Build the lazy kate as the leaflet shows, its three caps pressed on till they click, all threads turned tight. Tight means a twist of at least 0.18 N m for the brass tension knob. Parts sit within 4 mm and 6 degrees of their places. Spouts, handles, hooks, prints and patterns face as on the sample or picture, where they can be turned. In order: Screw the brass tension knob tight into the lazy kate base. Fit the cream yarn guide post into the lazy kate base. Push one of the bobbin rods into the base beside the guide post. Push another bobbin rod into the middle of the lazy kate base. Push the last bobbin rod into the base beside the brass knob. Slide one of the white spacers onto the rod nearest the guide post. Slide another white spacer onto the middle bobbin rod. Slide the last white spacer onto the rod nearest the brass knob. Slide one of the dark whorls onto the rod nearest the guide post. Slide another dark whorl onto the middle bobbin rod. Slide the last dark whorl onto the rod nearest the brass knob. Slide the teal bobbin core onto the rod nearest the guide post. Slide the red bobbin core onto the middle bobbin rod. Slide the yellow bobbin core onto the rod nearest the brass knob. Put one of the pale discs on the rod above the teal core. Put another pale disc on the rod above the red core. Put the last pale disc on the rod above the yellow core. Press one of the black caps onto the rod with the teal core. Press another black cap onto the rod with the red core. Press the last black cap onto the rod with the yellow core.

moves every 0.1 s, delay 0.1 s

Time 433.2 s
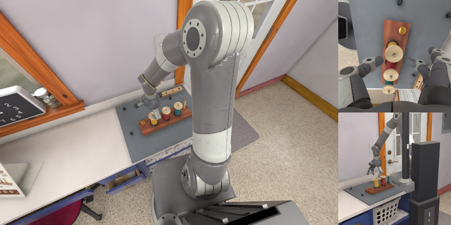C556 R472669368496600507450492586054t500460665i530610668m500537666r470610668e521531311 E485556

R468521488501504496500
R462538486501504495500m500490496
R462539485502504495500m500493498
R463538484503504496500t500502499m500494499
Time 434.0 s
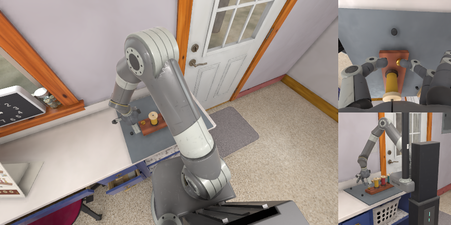C556 R443699356510599510461495592027t500472658i530624657m500523660r470624657e486550322 E485556

R474527490502503497500t500500499i500500499m500499500r500501500
R482519493t500501499i500499501m500496499r500499501
R489511495501501500500t500500501i500502498m500502501r500503498
R495505498t500501501i500504496m500502501
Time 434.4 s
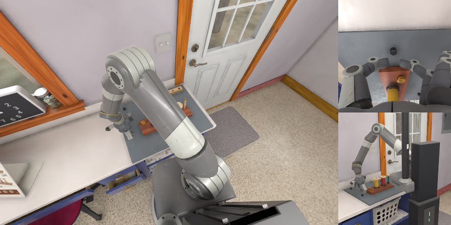C556 R434709353514598512464494593023t500474657i530622660m500520659r470624658e475558322 E485556

Ri500503497
Ri500503497
Ri500504496
hold
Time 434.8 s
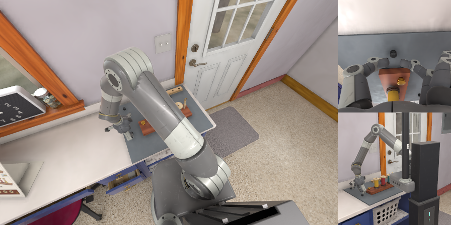C556 R434709353514598512464494593024t500475658i530622660m500523660r470625657e474559322 E485556

hold
R501508500
R502515501
R502516501
R500512500
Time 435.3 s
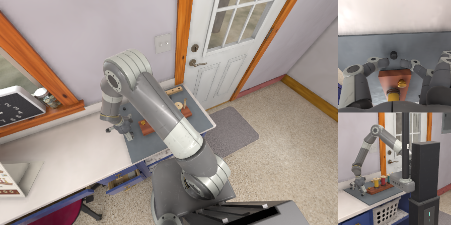C556 R434713353514598512464494593024t500475658i530622660m500523660r470625657e472562323 E485556

R500507499
hold
hold
Rt500504500i500503497m500496500
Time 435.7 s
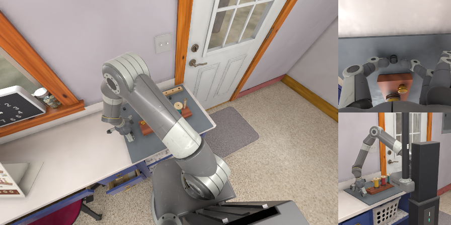C556 R434716353514598512464494593024t500475658i530622660m500523660r470625657e471563323 E485556

Rt500505500m500495500
Rt500505500
Rt500504500m500495500
Rt500503500m500495500
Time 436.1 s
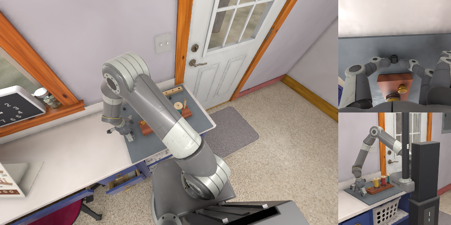C556 R434716353514598512464494593014t500480658i530621660m500517660r470625657e471563323 E485556

Rt500503500m500495500
Rt500500499i500503497m500498499r500499501
Rt500501498i500501499m500496497r500497503
Ri500499500r500495504
Rt500504498i500499501m500494498r500495504
Ri500499500r500496503
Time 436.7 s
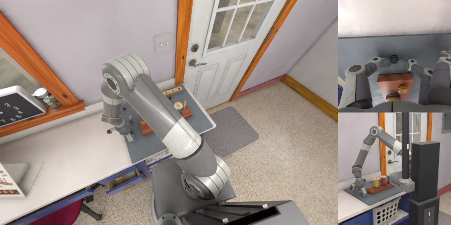C556 R434716353514598512464494593013t500479658i530617664m500516660r470620661e471563323 E485556

Ri500500499m500494498r500493505
Rt500505498i500499501m500493497r500492506
R501499500i500492505m500492496r500492506
R501489500t500506498m500491496r500492505
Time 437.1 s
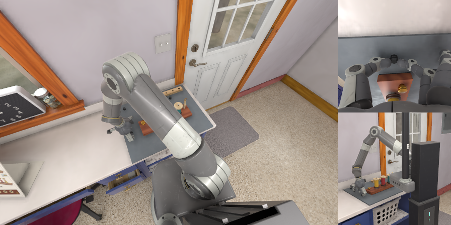C556 R434716353514598512464494593013t500480658i530617663m500516660r470614666e471563323 E485556

R503477501500501500500t500506497i500496503m500490495r500493504
R512466506500504500500t500507497i500502498m500489495r500493504
R523459511500508500500t500508496i500505497m500488494r500492504
R530457514500511499500i500502498r500492504
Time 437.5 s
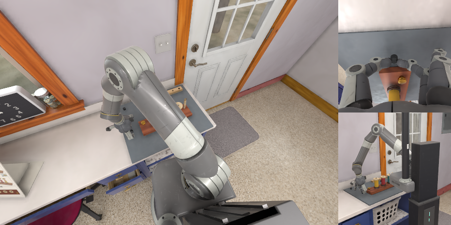C556 R440702356514598511470493595012t500480658i530607671m500516661r470604671e480553321 E485556

R532458514500512499500i500502499r500493504
R533459515499512500500i500501499m500487493r500495503
R534459515499512500500
R535460516500513499500
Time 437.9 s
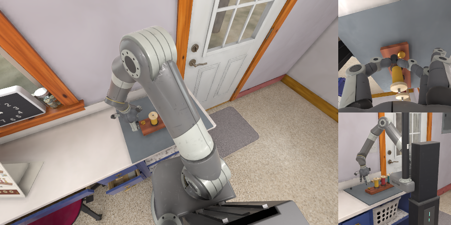C556 R454683362515598508488494599012t500480658i530605672m500516661r470597675e495541316 E485556

R535463516500513499500i500503498r500498501
R540473518499515499500
R546484521499517499500
R550494523500518499500
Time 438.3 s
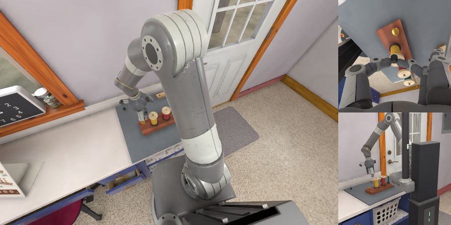C556 R469671369517598505507494600012t500480658i530605672m500516661r470596676e506535312 E485556

R550499523500518499500
R550500523500518500500e517501511
R551500523500518500500
R551500522500518499500
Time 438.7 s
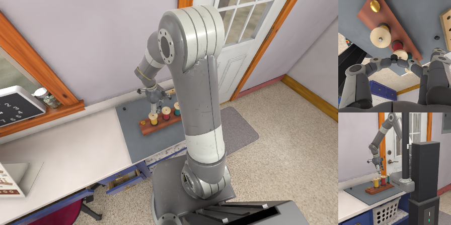C556 R492671379518598500535494594012t500480658i530605672m500516661r470595676e513535316 E485556

R549500521500518499500
R543500520500516500500
R537502516500513500500
R524505511501508499500
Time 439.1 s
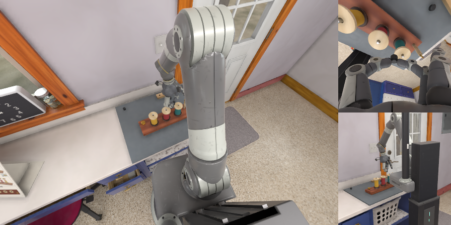C556 R512671387517598494558495582012t500480658i530605672m500516661r470595676e518537321 E485556

R512507506501504499500
R504504502
R502501500
hold
